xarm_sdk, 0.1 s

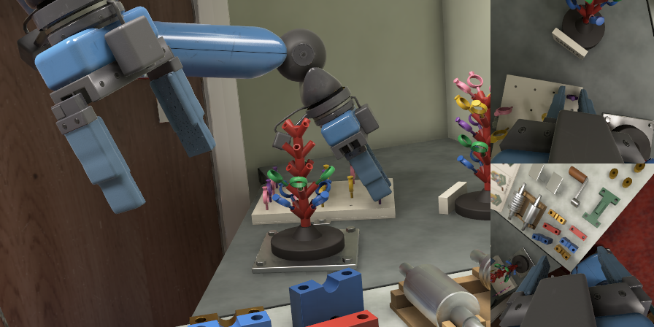R 433 -205 213, 34 1 -94, -46 -87 -18, 94. L 655 253 43, 44 -5 -90, -12 -99 0, 28. Base. Camera 548 -781 350, -8 97 -24, 99 5 -11
right.set_servo_cartesian([433.0, -205.0, 212.7, -169.0, -16.9, -31.4])
right.set_gripper_position(850)
left.set_servo_cartesian([654.8, 252.8, 42.5, 179.9, -26.1, -6.8])
left.set_gripper_position(250)
base.move(0.0, 0.0, 0.0)

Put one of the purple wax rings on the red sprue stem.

right.set_servo_cartesian([432.8, -205.1, 212.8, -169.0, -16.9, -31.4])
left.set_servo_cartesian([655.2, 251.8, 41.0, 180.0, -26.2, -6.8])
base.move(0.0, -0.1, 0.0)
